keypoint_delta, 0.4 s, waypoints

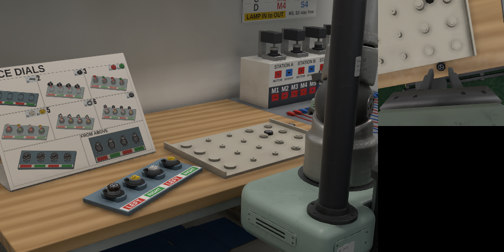R 359 455 1358, -15 96 23, 88 3 48, 37. Base. Camera 507, 0 29 96, 100 0 0

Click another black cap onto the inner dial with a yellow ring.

R500534506492497502491499503 B500500500
